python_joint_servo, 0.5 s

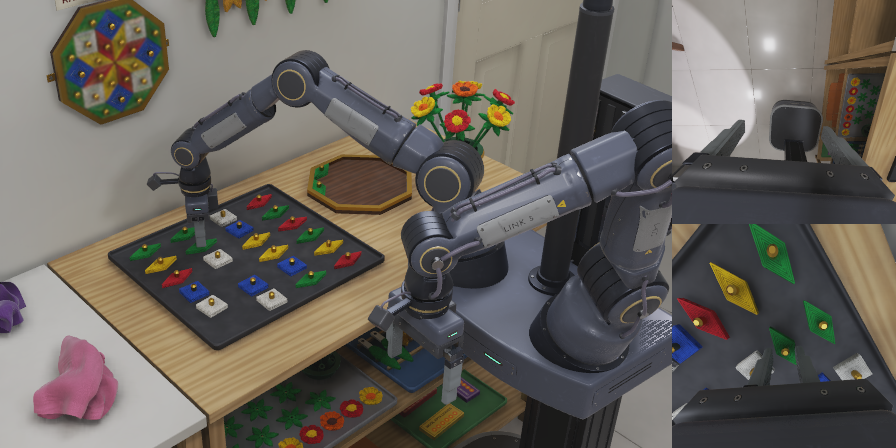R joints 55 50 -4 61 -10 53 -25, 355 -673 40, -1 0 -100, -46 -89 0, 31. L joints -16 20 3 102 -22 66 29, 423 140 280, 0 0 -100, 0 -100 0, 110. Torso joints 531. Base. Camera 1109 868 1189, -49 -67 -55, -81 59 0
right.servo_j([0.967, 0.864, -0.073, 1.072, -0.167, 0.921, -0.443])
right.gripper.move(0.031)
left.servo_j([-0.280, 0.352, 0.048, 1.785, -0.382, 1.150, 0.508])
left.gripper.move(0.110)
torso.move(0.531)
base.move(0.000, 0.000, 0.000)

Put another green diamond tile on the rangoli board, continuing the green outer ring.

right.servo_j([0.972, 0.886, -0.071, 1.065, -0.167, 0.904, -0.452])
right.gripper.move(0.008)
